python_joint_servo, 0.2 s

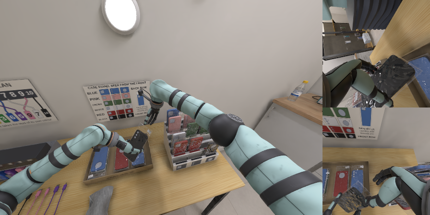R joints 92 6 -59 44 114 -104 114, 521 128 283, -49 43 -76, 74 -26 -62, 41, tips 12 12 104, 20 66 105, 5 66 105. L joints 22 56 -22 117 105 -71 -80, 436 186 196, 68 -24 -69, 47 86 17, 76, tips 13 6 104, 18 -82 106, 3 -82 105. Torso joints 326. Base. Head 6 32. Camera 109 12 674, 82 9 -57, 11 -99 0
right.servo_j([1.605, 0.109, -1.033, 0.768, 1.982, -1.815, 1.994])
right.gripper.move(0.041)
right.move_thumb(0.012, 0.012, 0.104)
right.move_index(0.020, 0.066, 0.105)
right.move_middle(0.005, 0.066, 0.105)
left.servo_j([0.388, 0.975, -0.381, 2.050, 1.830, -1.232, -1.396])
left.gripper.move(0.076)
left.move_thumb(0.013, 0.006, 0.104)
left.move_index(0.018, -0.082, 0.106)
left.move_middle(0.003, -0.082, 0.105)
torso.move(0.326)
base.move(0.000, 0.000, 0.000)
head.move(0.106, 0.557)

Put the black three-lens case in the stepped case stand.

right.servo_j([1.573, 0.100, -1.051, 0.816, 1.959, -1.791, 2.028])
right.gripper.move(0.033)
right.move_thumb(0.012, 0.016, 0.104)
right.move_index(0.020, 0.061, 0.105)
right.move_middle(0.005, 0.062, 0.105)
left.gripper.move(0.061)
left.move_thumb(0.012, -0.005, 0.107)
left.move_index(0.018, -0.074, 0.107)
left.move_middle(0.003, -0.078, 0.105)
head.move(0.106, 0.559)
